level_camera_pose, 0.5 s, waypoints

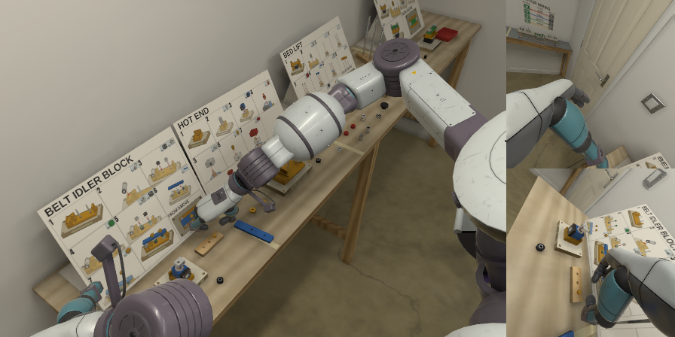R -111 963 868, -11 95 29, -93 0 -36, 17, tips 24 32 133, 26 84 135, 9 54 93. L -286 593 348, -42 61 67, 74 -19 64, 119, tips 21 14 152, 30 -130 154, 6 -130 154. Base. Camera 1017, 0 65 76, 100 0 0
R472741467489595529407500464017t500500500i500500500m500500500 L428648337458561567574481564119t500500500i500500500m500500500 B500500500

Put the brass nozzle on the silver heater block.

R473751466500600500407500464009t500504500i500494500
